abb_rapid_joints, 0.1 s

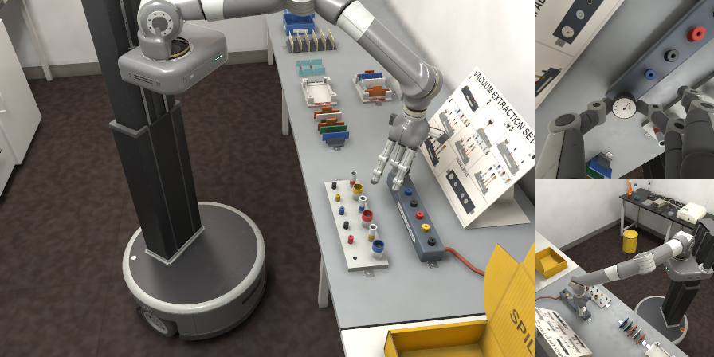R joints -38 79 -51 60 37 76 67, 744 182 95, 0 0 -100, -15 -99 0, 35, tips 0 -31 176, 30 95 176, 0 27 178, -30 104 172. Torso joints 908. Base. Camera 1005 -917 1006, -42 62 -67, 84 54 -3
MoveAbsJ [-38.1,79.2,-51.4,59.5,36.9,76.2,66.9], vmax, fine, tool0;
g_MoveTo 34.6;
Set_thumb [0.0,-30.8,175.5];
Set_index [30.3,95.4,176.3];
Set_middle [0.0,27.1,177.6];
Set_ring [-30.3,104.5,171.8];
Set_torso [907.9];
Set_base [0.0,0.0,0.0];

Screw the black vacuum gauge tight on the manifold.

MoveAbsJ [-39.9,81.9,-57.3,59.2,42.0,79.7,90.1], vmax, fine, tool0;
g_MoveTo 19.7;
Set_thumb [0.0,-15.7,170.7];
Set_index [30.3,94.8,176.7];
Set_middle [0.0,5.8,170.6];
Set_ring [-30.3,99.4,174.3];
Set_base [0.1,0.0,0.0];
